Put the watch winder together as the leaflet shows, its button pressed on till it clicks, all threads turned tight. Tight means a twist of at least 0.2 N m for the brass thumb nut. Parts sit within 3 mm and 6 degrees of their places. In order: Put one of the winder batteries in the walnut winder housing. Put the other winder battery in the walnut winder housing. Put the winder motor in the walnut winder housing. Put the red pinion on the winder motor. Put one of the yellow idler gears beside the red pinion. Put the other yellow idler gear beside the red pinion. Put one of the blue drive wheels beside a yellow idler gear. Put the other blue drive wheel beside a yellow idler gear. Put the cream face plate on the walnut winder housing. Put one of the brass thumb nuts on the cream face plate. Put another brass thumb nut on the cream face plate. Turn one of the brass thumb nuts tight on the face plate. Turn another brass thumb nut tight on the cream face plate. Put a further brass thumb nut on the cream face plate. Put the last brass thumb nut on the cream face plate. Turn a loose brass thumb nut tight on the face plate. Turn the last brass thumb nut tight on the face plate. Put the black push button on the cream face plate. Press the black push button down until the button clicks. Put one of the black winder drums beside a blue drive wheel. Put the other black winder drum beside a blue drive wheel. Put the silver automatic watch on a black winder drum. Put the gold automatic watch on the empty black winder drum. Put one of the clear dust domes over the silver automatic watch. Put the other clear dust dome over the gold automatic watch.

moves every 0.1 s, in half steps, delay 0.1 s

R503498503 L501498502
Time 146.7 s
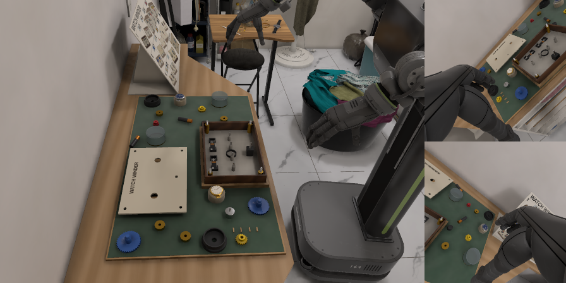C541 R528609487500600500400500508081t513490603i518589604m503590605r489590602l476588586e592557550 L566616384500600500600500492081t513510603i518411604m503410605r489410602l476412586e652604355

B502503501
B508510503
R501500498 B515520507
L497504495 B522530510
B529538513
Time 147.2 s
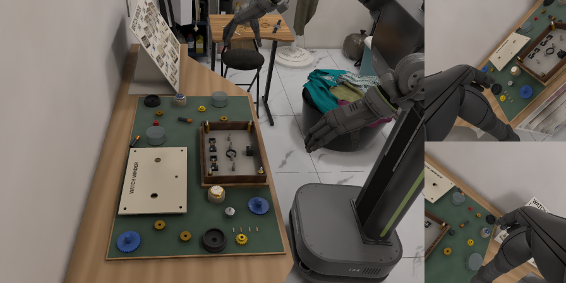C541 R522608478500600500400500506081t513490603i518589604m503590605r489590602l476588586e584558541 L562615376500600500600500494081t513510603i518411604m503410605r489410602l476412586e647604348

B534544515
B536548516
B537551516
B538551517
B537549517
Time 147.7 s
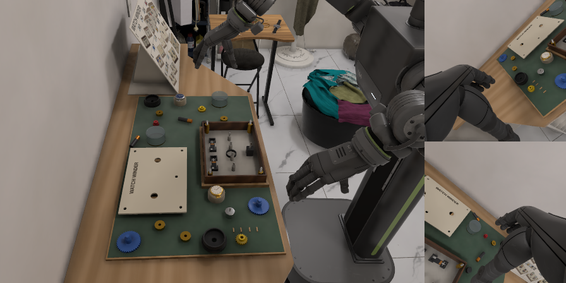C541 R500609443500600500400500500081t513490603i518589604m503590605r489590602l476588586e560557511 L547616344500600500600500500081t513510603i518411604m503410605r489410602l476412586e635604322

B534545515
B529539513
B523531510
B516522507
B509512504
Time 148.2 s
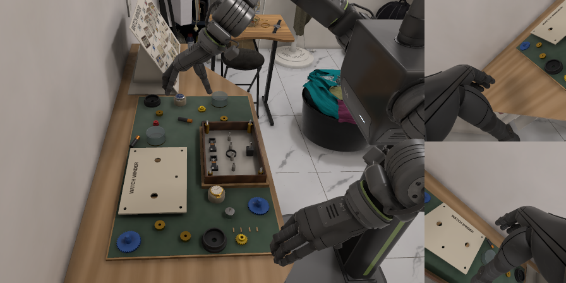C541 R486609416500600501400500496081t513490603i518589604m503590605r489590602l476588586e543557488 L538616319500600500600500505081t513510603i518411604m503410605r489410602l476412586e626604302

hold
hold
hold
hold
hold
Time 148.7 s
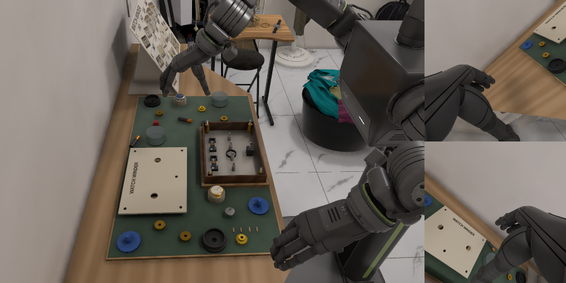C541 R486609416500600500400500495081t513490603i518589604m503590605r489590602l476588586e542557486 L538616319500600500600500505081t513510603i518411604m503410605r489410602l476412586e626604301

hold
hold
hold
hold
hold
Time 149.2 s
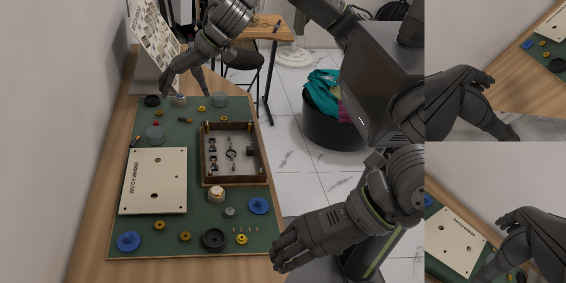C541 R486609416500600500400500495081t513490603i518589604m503590605r489590602l476588586e542557486 L538616319500600500600500505081t513510603i518411604m503410605r489410602l476412586e626604301

hold
hold
Li499500500m500510501r500506501l500501500
Li497500500m500537490r500528499l501515506
Li496500500m501549470r501552479l504541500
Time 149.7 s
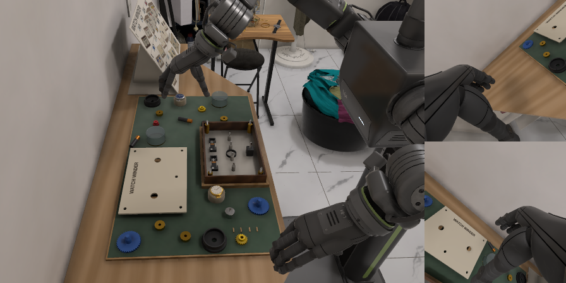C541 R486609416500600500400500495081t513490603i518589604m503590605r489590602l476588586e542557486 L537616319500600500600500505081t513510603i517411604m503417606r489414603l477414586e626604301

Li496500500m502537462r502548457l506552479
Lm502517471r500527459l504537462
Lm501504487r500504476l501514466
Lm500502494r501499491l500501482
Lm500500496
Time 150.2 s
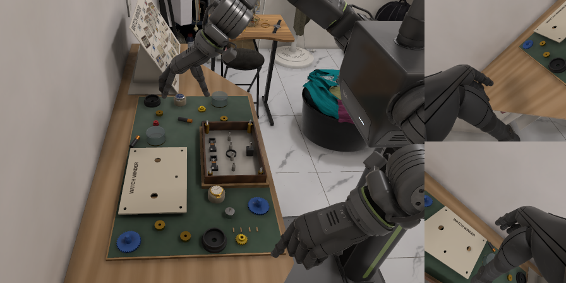C541 R486609416500600500400500495081t513490603i518589604m503590605r489590602l476588586e542557486 L537616319500600500600500505060t513511603i513412604m505463566r491466558l481467553e626604301

Lm500500497
Ri499500500m500490501r500495501l500499500 Lr500500499l501500499
Ri497500500m500463490r500472498l501485506
Ri496500500m501451469r501448478l504459500
Ri496500500m502463462r502453460l506448479
